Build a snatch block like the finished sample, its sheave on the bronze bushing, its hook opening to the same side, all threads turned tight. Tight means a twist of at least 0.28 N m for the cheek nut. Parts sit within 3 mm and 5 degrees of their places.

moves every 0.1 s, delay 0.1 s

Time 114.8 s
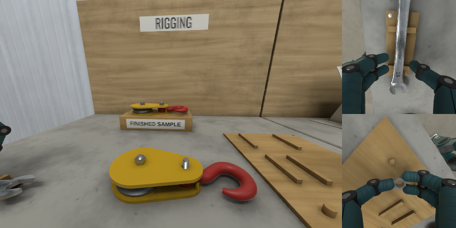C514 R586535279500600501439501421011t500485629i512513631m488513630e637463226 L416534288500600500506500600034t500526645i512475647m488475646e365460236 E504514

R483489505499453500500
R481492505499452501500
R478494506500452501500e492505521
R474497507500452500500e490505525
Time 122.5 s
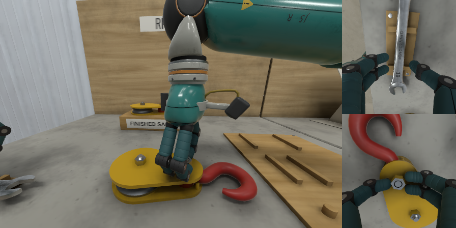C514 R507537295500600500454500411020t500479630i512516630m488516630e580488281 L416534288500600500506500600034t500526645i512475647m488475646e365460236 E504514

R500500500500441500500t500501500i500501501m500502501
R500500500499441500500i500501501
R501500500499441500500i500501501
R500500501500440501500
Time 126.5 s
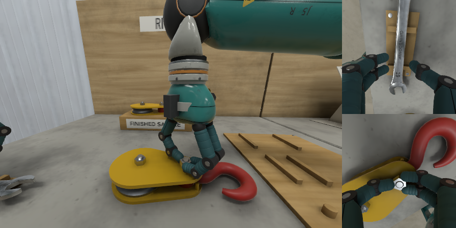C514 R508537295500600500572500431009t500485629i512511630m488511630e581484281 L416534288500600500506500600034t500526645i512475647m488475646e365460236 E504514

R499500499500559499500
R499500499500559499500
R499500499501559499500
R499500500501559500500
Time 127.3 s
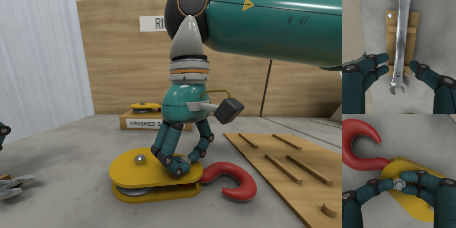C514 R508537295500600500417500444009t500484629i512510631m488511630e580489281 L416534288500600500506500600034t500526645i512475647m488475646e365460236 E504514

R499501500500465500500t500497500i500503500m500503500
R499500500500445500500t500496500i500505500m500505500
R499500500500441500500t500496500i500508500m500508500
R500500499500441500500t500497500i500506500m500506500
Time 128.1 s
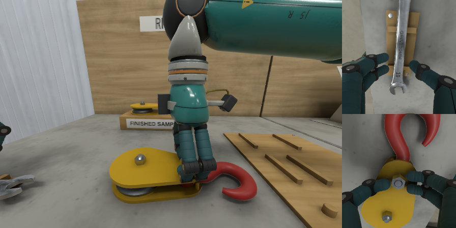C514 R507537294500600500530500405023t500479629i512519631m488519631e580486281 L416534288500600500506500600034t500526645i512475647m488475646e365460236 E504514

R500499500500441501500
R500500500500441501500
R500500500500441500500
R500500500500441500500
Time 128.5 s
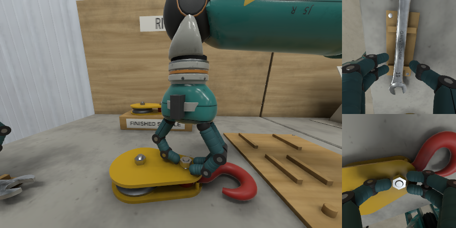C514 R508537294500600500593500463022t500480629i512519631m488519631e581484281 L416534288500600500506500600034t500526645i512475647m488475646e365460236 E504514

R500500500499441500500
R500500500499441500500
R500500500500440501500
R501500501500440501500
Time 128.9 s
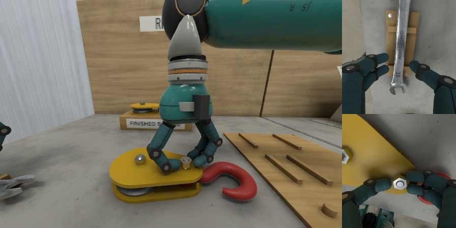C514 R508537294500600500587500550022t500480629i512519631m488519631e581482282 L416534288500600500506500600034t500526645i512475647m488475646e365460236 E504514

R501500501500441500500
R500500500500442500500
R499500500499441501500
R500500500499440501500
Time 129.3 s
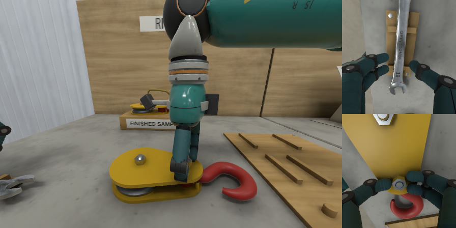C514 R508537294500600500516500599022t500480629i512519631m488519631e581480282 L416534288500600500506500600034t500526645i512475647m488475646e365460236 E504514

R500500500500441500500t500504500i500495500m500496500
R500500500500441500500t500505500m500495500
R500500500500445500500i500495500m500495500
R501500501500465500500t500499500i500495500m500495500
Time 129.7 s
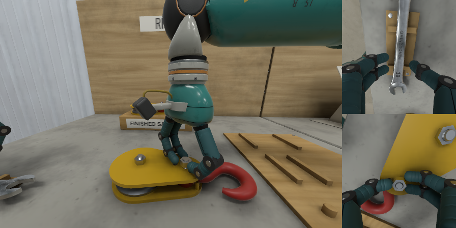C514 R508537294500600500434500575016t500482630i512515631m488516631e581479282 L416534288500600500506500600034t500526645i512475647m488475646e365460236 E504514

R500500501500488500500i500495500m500495500
Ri500495500m500501500
Rt500504498i500498498m500498498
R500500500500504500500t500508496i500496497m500496497
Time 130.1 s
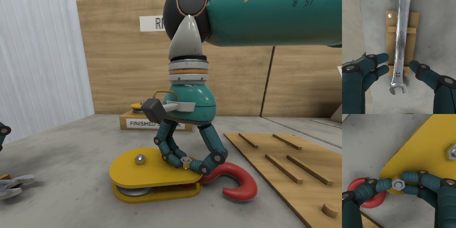C514 R508537295500600500420500560014t500481630i512511631m488513631e581479282 L416534288500600500506500600034t500526645i512475647m488475646e365460236 E504514

R500500500500524500500
R500499500500547500500
R500499500500558500500i500495498m500495499
R500499500500559500500t500507497i500494497m500494498
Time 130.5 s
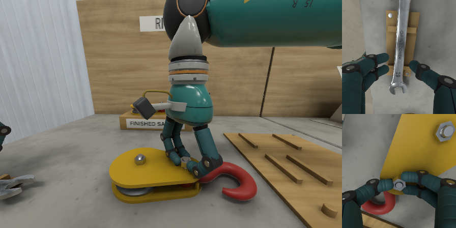C514 R508537295500600500446500584011t500484629i512511630m488512630e581479282 L416534288500600500506500600034t500526645i512475647m488475646e365460236 E504514

R500499499500559500500t500508496
R500500499500559499500t500509496i500494497m500493497
R499500499500560499500
R499500499501560499500t500509495i500492496m500492496
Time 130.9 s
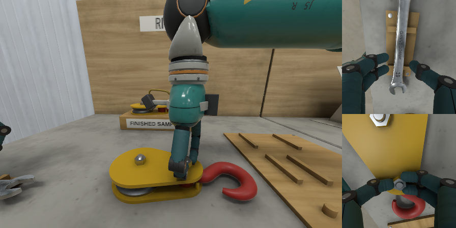C514 R508537294500600500542500591009t500485629i512511630m488512630e581481282 L416534288500600500506500600034t500526645i512475647m488475646e365460235 E504514

R500500499501559500500
R500500499500559500500
R500500499500559500500
R499500499500559499500
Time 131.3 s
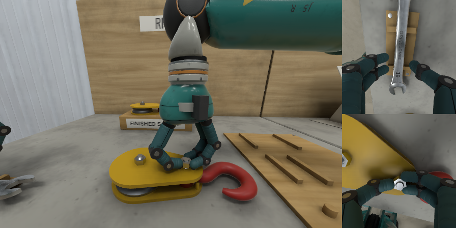C514 R508537295500600500594500535009t500485629i512511630m488511630e581482281 L416534288500600500506500600034t500526645i512475647m488475646e365460235 E504514

R499500499500559499500
R499500499501560500500
R499500499501559500500
R499500499500559500500
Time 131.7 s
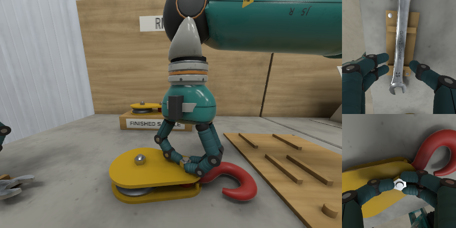C514 R508538295500600500579500439009t500485629i512511630m488511630e581483281 L416534288500600500506500600034t500526645i512475647m488475646e365460236 E504514

R499500499500559500500
R499500499500559499500e498508499
R499500499500560499500
R499500499500559499500
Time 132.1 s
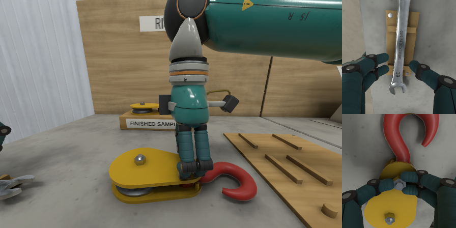C514 R508538295500600500514500401009t500485629i512510630m488511630e581486281 L416534288500600500506500600034t500526645i512475647m488475646e365460236 E504514

R499500499501559499500
R499500499501560500500t500507497i500495498m500494498
R499500500500559500500t500502499i500498499m500498499
R499500500500551500500t500499500i500501500m500501500
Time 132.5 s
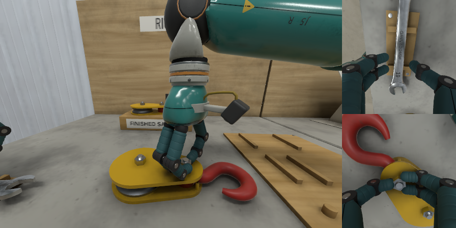C514 R508538295500600500424500436009t500485630i512510630m488511630e581489281 L416534288500600500506500600034t500526645i512475647m488475646e365460236 E504514

R498500500500510500500t500498500i500502500m500502500
R498500500500465500500t500497500i500503500m500503500
R499500500500445500500t500496500i500505500m500505500
R500500500500441500500t500496499i500507500m500507500
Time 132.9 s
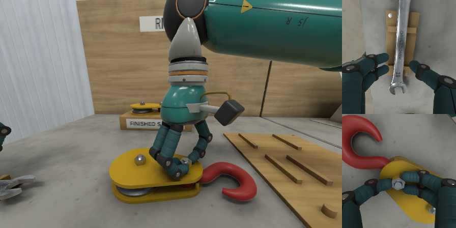C514 R507538295500600500420500440014t500481630i512512631m488513630e580489281 L416534288500600500506500600034t500526645i512475647m488475646e365460236 E504514

R500500499500441500500t500497500m500505500
R500500500500441500500t500499499
R500500500499440500500t500502500
R500500500499441500500
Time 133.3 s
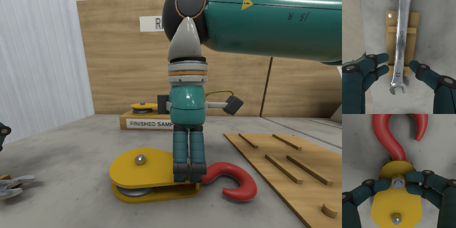C514 R507538295500600500507500400024t500478629i512519631m488519631e580486281 L416534288500600500506500600034t500526645i512475647m488475646e365460236 E504514

R500500500500441501500
R501500500500440501500
R501500500500440500500
R500500500499441500500
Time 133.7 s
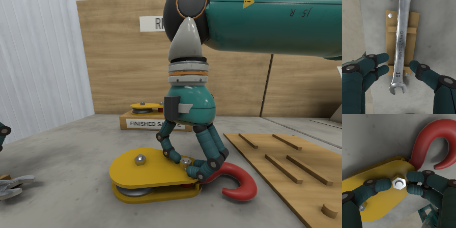C514 R508538295500600500583500444022t500480629i512519631m488519631e581484281 L416534288500600500506500600034t500526645i512475647m488475646e365460236 E504514

R500500500499441501500
R500499500500441501500
R500500500500441500500
R500500500500441500500
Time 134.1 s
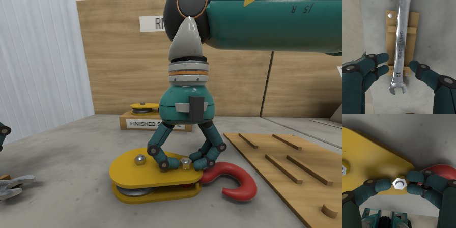C514 R508538294500600500598500518022t500480629i512519631m488519631e581482281 L416534288500600500506500600034t500526645i512475647m488475646e365460236 E504514

R500500500499441501500
R500500500499440501500
R500500501500440501500
R500500501500441500500
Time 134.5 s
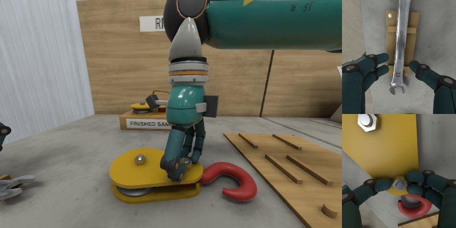C514 R508538294500600499548501588022t500480629i512519631m488519631e581481282 L416534288500600500506500600034t500526645i512475647m488475646e365460236 E504514

R500500500500441500500
R500500500500441500500t500504500i500496500m500496500
R501500500500441501500t500505500i500495500m500495500
R501500500499445501500t500500499i500495500m500495500
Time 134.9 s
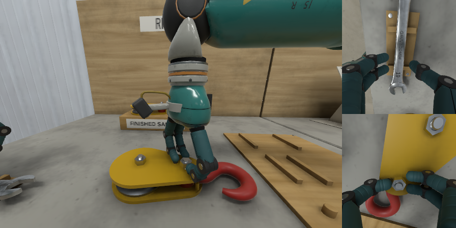C514 R508538295500600500451500587019t500481630i512518631m488518631e581480282 L416534288500600500506500600034t500526645i512475647m488475646e365460236 E504514

R500500500500466500500t500499500i500495500m500495500
R499500500500488500500t500498500i500495500m500495500
Ri500495500m500495500
R500500500t500501500i500499500m500499500
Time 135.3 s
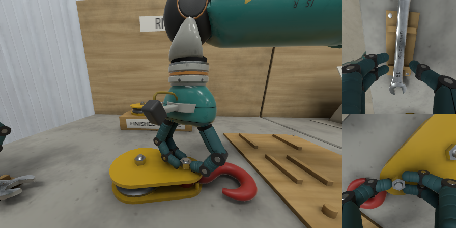C514 R508538295500600500420500560014t500481630i512512631m488512631e581479282 L416534288500600500506500600034t500526645i512475647m488475646e365460236 E504514

R500500500500504500500t500504498i500498498m500498498
R501500499500525499500t500507497i500496497m500496497
R501500499500547499500
R500500500501557500500
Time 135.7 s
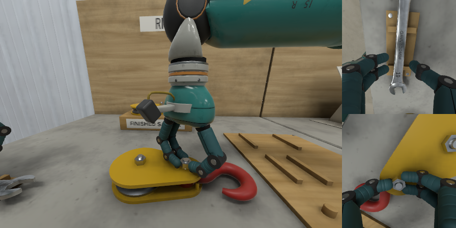C514 R508538294500600500438501578011t500483629i512511630m488512630e581479282 L416534288500600500506500600034t500526645i512475647m488475646e365460236 E504514

R500500500501559500500t500506497i500494497m500493497
R500499499500559500500t500507496i500493497
R500499499500560500500t500508496m500492497
R500500499500559499500
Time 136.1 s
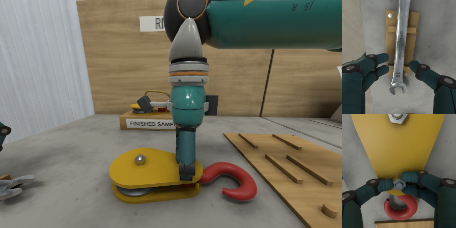C514 R508538295500600500510500599010t500484629i512511630m488511630e581480281 L416534288500600500506500600034t500526645i512475647m488475646e365460236 E504514

R499500499500559499500t500509496i500492496m500492496
R499500499500560500500m500491496
R499500499501559500500
R499500499501559499500
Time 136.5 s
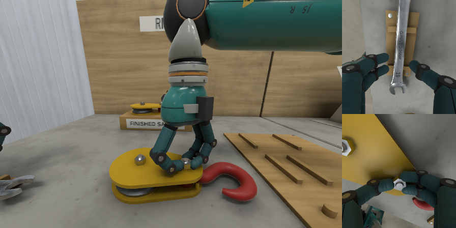C514 R508538295500600500590500544009t500485629i512510630m488511630e581482281 L416534288500600500506500600034t500526645i512475647m488475646e365460236 E504514

R499500499500559500500
R499500499500558500500
R499500499500559499500
R499500499500560499500
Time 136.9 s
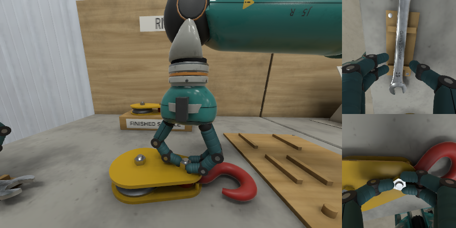C514 R508538295500600500591500459009t500485629i512510630m488511631e581483281 L416534288500600500506500600034t500526645i512475647m488475646e365460236 E504514

R499500499501560500500
R499500499501559500500e499508499
R499500499500559499500
R499500500500559499500
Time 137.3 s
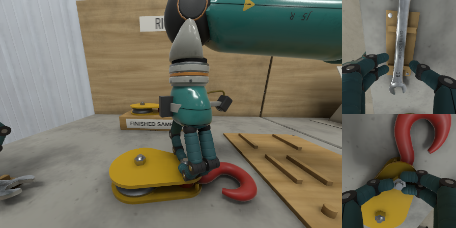C514 R508538295500600500524500403009t500484629i512510630m488510631e581486281 L416534288500600500506500600034t500526645i512475647m488475646e365460236 E504514

R499500500501559500500
R499500500501560500500
R499500500500559499500t500507497i500494498m500494497
R499500500500559499500t500502499i500498499m500498499
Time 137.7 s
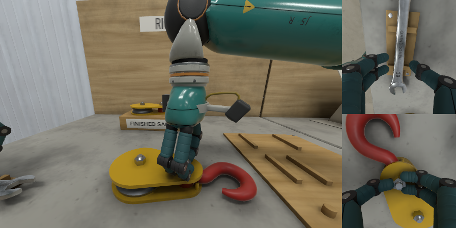C514 R508538295500600500440500420009t500484629i512510630m488510631e581488281 L416534288500600500506500600034t500526645i512475647m488475646e365460236 E504514

R499501500500551500500t500499500i500501500m500501500
R499501500500510500500t500498500i500502500m500502500
R499501500500466500500t500497500i500504500m500503500
R499501500500445500500t500496500i500505500m500505500
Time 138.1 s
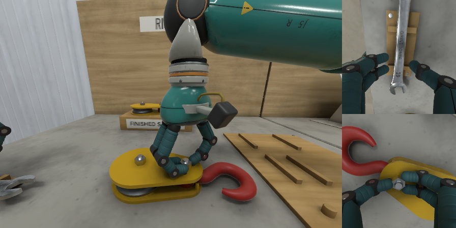C514 R508538295500600500414500448013t500482630i512512631m488512631e580490280 L416534288500600500506500600034t500526645i512475647m488475646e365460236 E504514

R500501500499441500500t500495500i500508500m500508500
R500501500499441500500i500508500m500508500
R500500500500441501500i500507500m500507500
R500500499500441501500m500505500
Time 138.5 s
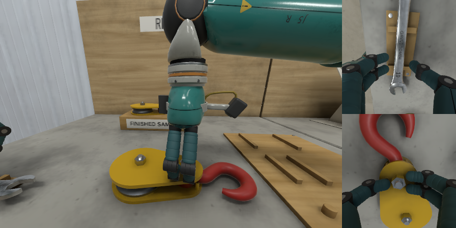C514 R507538295500600500475500403023t500478629i512518631m488518630e580487281 L416534288500600500506500600034t500526645i512475647m488475646e365460236 E504514

R500501500500441500500i500501500m500501500
R500500500500440500500t500502500i500499500m500498500
R500500500500440500500t500505499i500498499m500498499
R501500500499440500500t500508497i500495498m500496498
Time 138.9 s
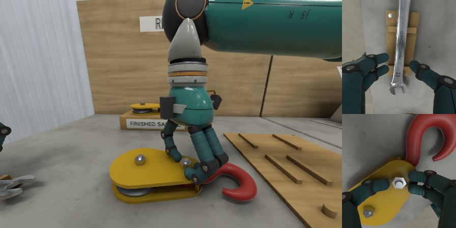C514 R507538294500600500559500419027t500477629i512521630m488521630e581485281 L416534288500600500506500600034t500526645i512475647m488475646e365460236 E504514

R501500500499440501500t500510496i500493497m500494497
R500500500500441501500
R500500500500441500500m500496499
R501500500500440500500t500495503i500504503m500503503
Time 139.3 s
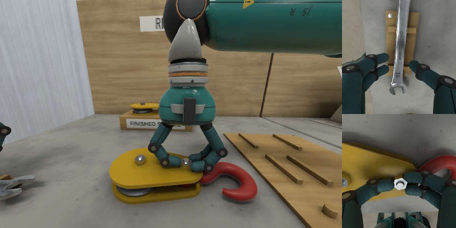C514 R507538294500600500600500507014t500485627i512515628m488516628e581483281 L416534288500600500506500600034t500526645i512475647m488475646e365460236 E504514

R501500500500441501500t500493503m500504503
R501500500499441501500t500493503m500504503
R501500500499441500500t500495502m500502501
R500500501500441500500
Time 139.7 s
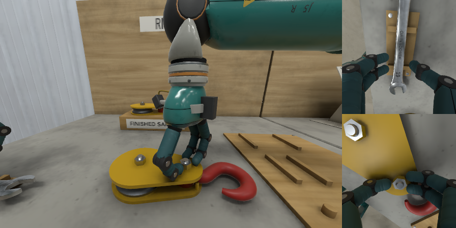C514 R508538294500600500557500582023t500479630i512519631m488519631e581481281 L416534288500600500506500600034t500526645i512475647m488475646e365460236 E504514

R500501500500441501500
R501501500500440501500
R501501500500441500500t500505500i500496500m500495500
R500501500500441500500t500507500i500495500
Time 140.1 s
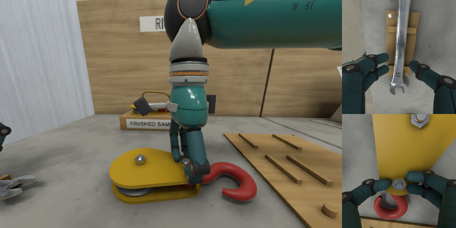C514 R508538295500600500472500596024t500478630i512519631m488519631e581480282 L416534288500600500506500600034t500526645i512475647m488475646e365460236 E504514

R500501500500445500500i500495500m500495500
R500501500500466500500t500504500i500495500m500495500
R500501501500487500500t500498500i500495500m500499500
Ri500495500
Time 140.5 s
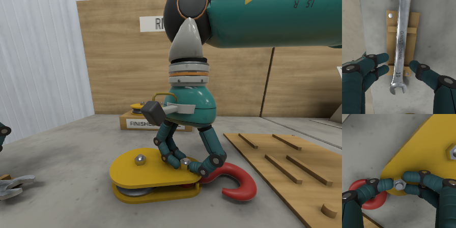C514 R508538294500600500420500560013t500483630i512513631m488514631e581479282 L416534288500600500506500600034t500526645i512475647m488475646e365460236 E504514

R500501501i500495500m500501500
R500501500500505500500t500501500i500500499m500499500
R500501500500524500500t500505498i500498499m500497499
R500501500500544500500t500508496i500496497m500494497
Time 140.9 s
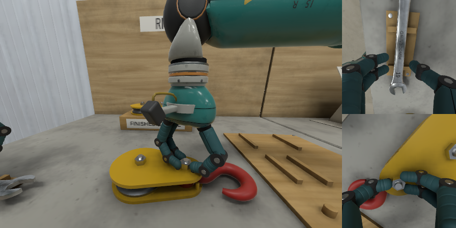C514 R508538295500600500424500565013t500482630i512510631m488514631e581479282 L416534288500600500506500600034t500526645i512475647m488475646e365460236 E504514

R500500500500554500500t500510495i500494497m500492496
R500500500500557500500
R500500500500556500500i500494497m500492497
R500500500500556499500t500508496
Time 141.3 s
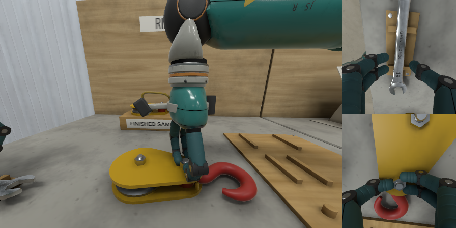C514 R508538294500600500494500600009t500485629i512509630m488512630e581480282 L416534288500600500506500600034t500526645i512475647m488475646e365460236 E504514

R500500500500556499500
R500500499500556500500
R500500499501556500500
R500500499500556499500
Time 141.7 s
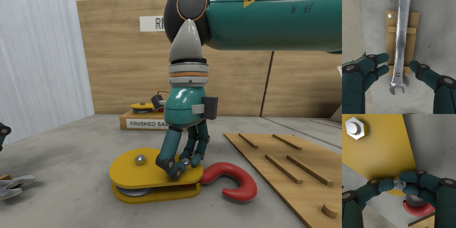C514 R508538294500600500570500571009t500485629i512509630m488512630e581481281 L416534288500600500506500600034t500526645i512475647m488475646e365460235 E504514

R499500499500556500500
R499500499500556500500
R499500499500555500500
R499500499500555499500
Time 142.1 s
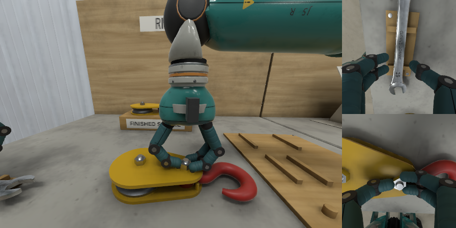C514 R508538295500600500600500505009t500485629i512509630m488512630e581483281 L416534288500600500506500600034t500526645i512475647m488475646e365460236 E504514

R499500499501556499500
R499500499501556499500
R499500499500556500500
R499500499500554500500
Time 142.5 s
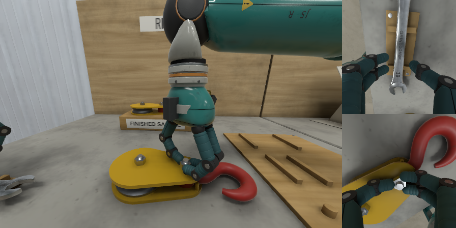C514 R508538295500600500562500422009t500485629i512509630m488512630e581484281 L416534288500600500506500600034t500526645i512475647m488475646e365460236 E504514

R499500499500544500500
R498500499500534500500
R498500499500529500500e498506500
R498500499500527499500
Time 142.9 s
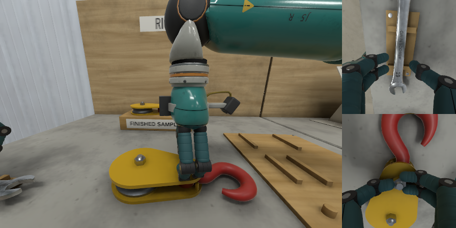C514 R508538295500600500506500400009t500485629i512509630m488512630e581486281 L416534288500600500506500600034t500526645i512475647m488475646e365460236 E504514

R498500499501527499500
R498500499501526500500
R498500500500517500500
R498500500
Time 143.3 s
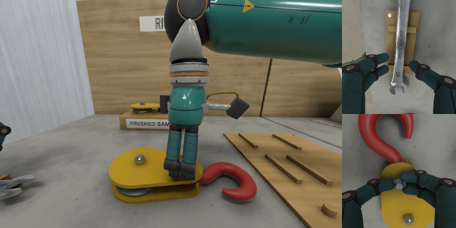C514 R508538295500600500468500405008t500485629i512509630m488512630e581487281 L416534288500600500506500600034t500526645i512475647m488475646e365460236 E504514

hold
hold
R500500500
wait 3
Rt500505498i500496498m500495498
Rt500501500i500499500m500499500
Rt500499500i500501500m500501500
Rt500497500i500503500m500503500
